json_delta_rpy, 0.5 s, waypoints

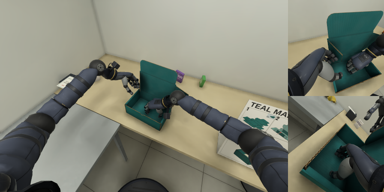R 525 -7 17, 1 1 -100, 30 95 1, 59, tips 11 9 123, 20 83 125, 4 82 125, -13 83 121, -27 85 109. L 585 110 164, -29 -51 -81, -90 43 6, 45, tips 15 -16 125, 20 -75 125, 4 -78 125, -13 -78 122, -27 -80 109. Base. Head 6 49. Camera 123 8 644, 65 7 -75, 10 -99 0

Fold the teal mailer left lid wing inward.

{"right": {"position": {"x": -4.8, "y": -4.1, "z": -23.0}, "rotation": {"roll": 0.4, "pitch": 0.4, "yaw": 0.5}, "grip": 0.58, "thumb": {"thumb_x": 4.3, "thumb_y": 2.6, "thumb_z": 0.9}, "index": {"index_x": 1.0, "index_y": -0.7, "index_z": 0.6}, "middle": {"middle_x": -0.1, "middle_y": 0.5, "middle_z": 0.7}, "ring": {"ring_x": 0.1, "ring_y": -0.3, "ring_z": -0.1}, "little": {"little_x": 0.1, "little_y": 0.2, "little_z": 0.0}}, "left": {"position": {"x": -0.2, "y": 36.1, "z": -0.2}, "rotation": {"roll": 2.7, "pitch": -2.1, "yaw": -1.6}, "grip": 0.48, "thumb": {"thumb_x": 0.1, "thumb_y": -0.1, "thumb_z": -0.5}, "index": {"index_x": 1.6, "index_y": -3.1, "index_z": 0.7}, "middle": {"middle_x": 0.0, "middle_y": -0.3, "middle_z": 0.8}, "ring": {"ring_x": 0.0, "ring_y": -0.1, "ring_z": 0.0}, "little": {"little_x": 0.0, "little_y": -0.2, "little_z": 0.0}}, "base": {"forward": 0.1, "left": 0.0, "turn_left": 0.0}, "head": {"pan": -0.1, "tilt": -0.2}}
